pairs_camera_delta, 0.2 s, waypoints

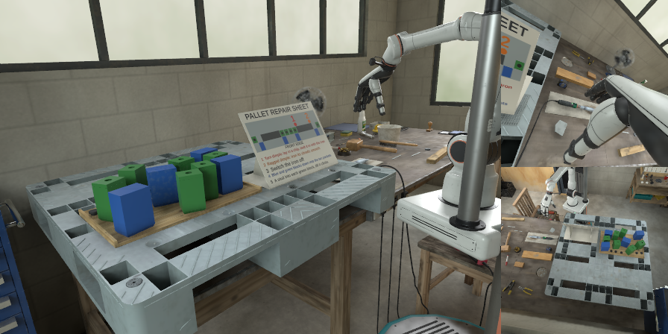R 523 -253 1475, 6 96 28, -35 -24 90, 136, tips 21 -16 175, 30 148 177, 6 149 178, -18 150 173, -40 147 146. Base. Camera 1396, -6 -96 -28

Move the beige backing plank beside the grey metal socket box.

position x=+0 y=+0 z=+0 rotation rx=+0.0 ry=+0.0 rz=+0.1 | base forward=+18 left=-27 turn_left=+5.6
